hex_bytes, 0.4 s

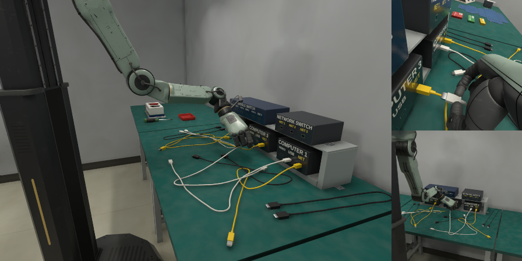R 216 361 902, 37 93 8, 18 1 -98, 1, tips 22 41 127, 26 69 130, 8 54 76, -14 52 67. Base. Camera 1211, -1 30 95, 100 2 0

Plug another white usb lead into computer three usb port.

8ED6168BC81F7E675BFFF8027DC81F80581980D800800800800800800800800800
